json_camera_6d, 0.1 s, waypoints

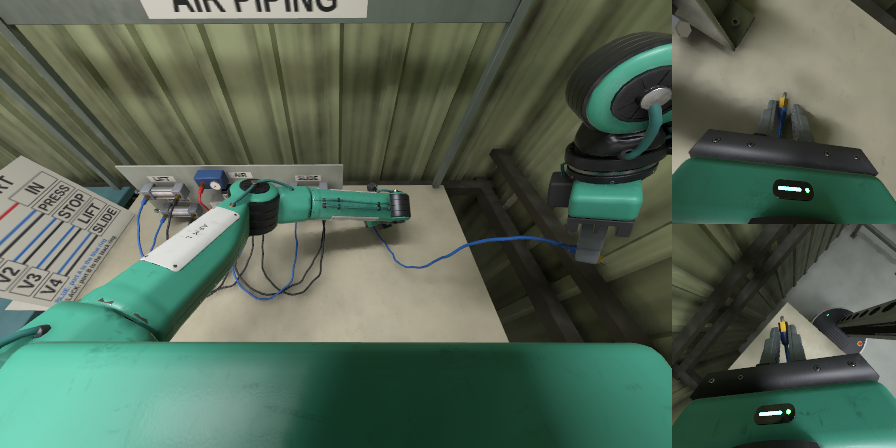R 347 34 309, 39 77 50, -62 62 -48, 13. L 128 -13 822, -19 15 97, 92 -31 23, 24. Base. Head 0 53. Camera 670, 0 -60 -80
{"right": {"position": [0.347, 0.034, 0.309], "rotation": [0.678, 0.127, -0.724, -0.624, 0.620, -0.476], "gripper": 0.013}, "left": {"position": [0.128, -0.013, 0.822], "rotation": [-0.337, -0.938, 0.082, 0.922, -0.311, 0.232], "gripper": 0.024}, "base": [0.000, 0.000, 0.000], "head": [0.002, 0.926]}

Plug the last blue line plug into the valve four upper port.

{"right": {"position": [0.347, 0.034, 0.308], "rotation": [0.679, 0.127, -0.723, -0.624, 0.620, -0.476], "gripper": 0.000}, "left": {"position": [0.128, -0.013, 0.822], "rotation": [-0.347, -0.935, 0.078, 0.918, -0.321, 0.232], "gripper": 0.000}, "base": [0.000, 0.000, 0.000], "head": [0.016, 0.931]}
